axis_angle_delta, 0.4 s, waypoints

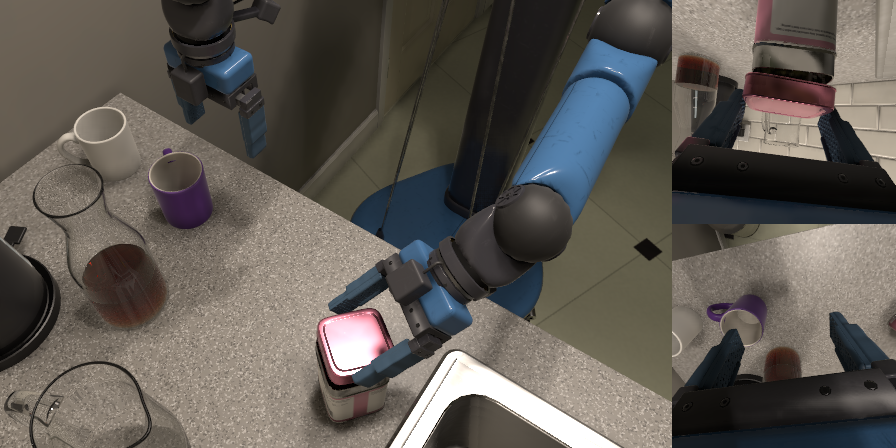R 621 -149 205, 0 0 -100, 0 100 0, 94. L 745 138 146, 66 -46 -60, 62 78 8, 81. Camera 977 279 745, -47 -34 -81, -57 82 -1

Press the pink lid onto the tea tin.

right position: 0.0 0.0 0.0
left position: 0.1 -0.2 -1.0; rotation: -0.14 -0.99 0.05 0.5; gripper: 7.1
